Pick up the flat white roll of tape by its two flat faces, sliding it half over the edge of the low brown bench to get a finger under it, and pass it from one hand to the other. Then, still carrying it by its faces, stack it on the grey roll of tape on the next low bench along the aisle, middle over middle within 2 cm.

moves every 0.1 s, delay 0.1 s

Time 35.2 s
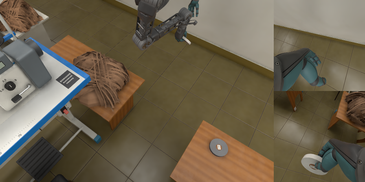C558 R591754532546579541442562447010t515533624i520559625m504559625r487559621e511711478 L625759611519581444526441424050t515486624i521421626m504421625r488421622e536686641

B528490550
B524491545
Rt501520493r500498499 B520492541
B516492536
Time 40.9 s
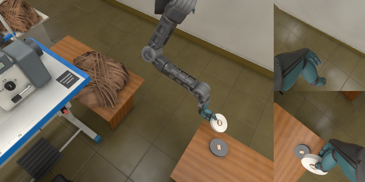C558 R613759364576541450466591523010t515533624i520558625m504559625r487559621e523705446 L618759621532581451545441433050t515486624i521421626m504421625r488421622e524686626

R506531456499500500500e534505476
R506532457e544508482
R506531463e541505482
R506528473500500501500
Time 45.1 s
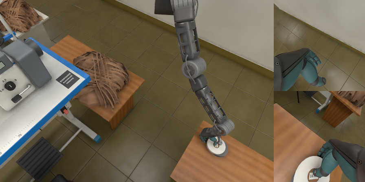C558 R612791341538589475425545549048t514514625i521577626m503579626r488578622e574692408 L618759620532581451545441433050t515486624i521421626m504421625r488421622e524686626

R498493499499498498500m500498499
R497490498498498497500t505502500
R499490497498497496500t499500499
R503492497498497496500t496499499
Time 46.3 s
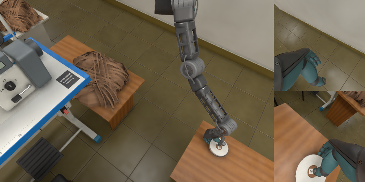C558 R617786338544586474426551544045t515516624i521577626m504577626r488578622e572692408 L618758621532581451545441433050t515486624i521421626m504421625r488421622e524686626

hold
hold
R499500501
R497500502
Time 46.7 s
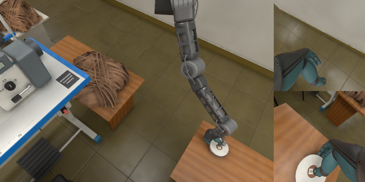C558 R617786338544586474426551544045t515516624i521577626m504577626r488578622e573692408 L618759621532581451545441433050t515486624i521421626m504421625r488421622e524686626

R493497505499500499500
R489493508t500495500i500505500m500505500r500505500
R484486513499501498500
R481481515498502497500e456517520
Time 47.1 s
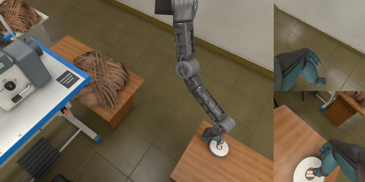C558 R613783341545585473427553543052t515513624i521581626m504580626r488581622e563697413 L618759621532581451545441433050t515486624i521421626m504421625r488421622e524686626

R478476518497502495500e454518526
R477473518497502495500e463517532
R478474517498502495500e476516535
R482478514498502496500e485513532
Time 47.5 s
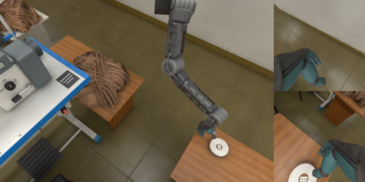C558 R605774346549581469431558543055t515512624i521582626m504582625r488582622e550703421 L618759620532581451545441433050t515486624i521421626m504421625r488421622e524686626

R487484510498502497500e490509523
R491490506
R496495503
hold
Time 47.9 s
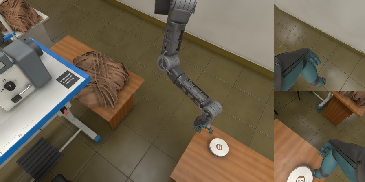C558 R600768350551579466434562543055t515512624i521582626m504582625r488582622e545706430 L618759621532581451545441433050t515486624i521421626m504421625r488421622e524686626

hold
hold
hold
hold
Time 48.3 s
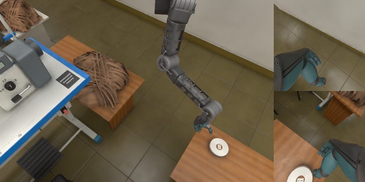C558 R600768350551579466434561543055t515512624i521582626m504582625r488582622e544707431 L618759621532581451545441433050t515486624i521421626m504421625r488421622e524686626

hold
hold
hold
hold
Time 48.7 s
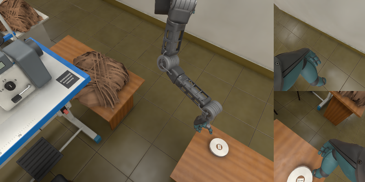C558 R600768350551579466434561543055t515512624i521582626m504582625r488582622e544707431 L618759621532581451545441433050t515486624i521421626m504421625r488421622e524686626

done
